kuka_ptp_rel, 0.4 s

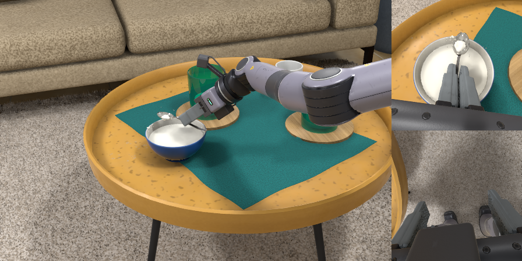R joints 95 5 -101 78 -83 80 -108, 454 7 570, 0 0 -100, 0 -100 0, 94. L joints 36 72 -46 73 30 -53 -118, 489 702 524, 43 63 -65, 73 -66 -16, 6. Torso joints 24. Camera -607 935 1135, 84 -19 -50, -25 -97 -4

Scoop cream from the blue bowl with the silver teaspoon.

L: PTP_REL {A1 2.18, A2 0.26, A3 0.71, A4 6.38, A5 -0.07, A6 -6.31, A7 0.03}
L: GRIP(6.4)
